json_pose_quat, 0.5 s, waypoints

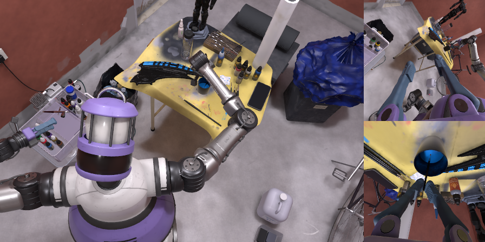R 589 -452 880, 21 -41 -89, 89 45 0, 4. L 384 282 903, 61 -72 -34, -6 -46 88, 45. Camera -224 -129 2102, 43 -11 -90, -12 -99 7
{"right": {"position": [0.589, -0.452, 0.880], "rotation": [0.200, 0.510, 0.828, -0.122], "gripper": 0.004}, "left": {"position": [0.384, 0.282, 0.903], "rotation": [0.498, 0.805, 0.142, 0.289], "gripper": 0.045}}

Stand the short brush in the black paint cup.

{"right": {"position": [0.590, -0.452, 0.873], "rotation": [0.194, 0.511, 0.829, -0.119], "gripper": 0.019}}
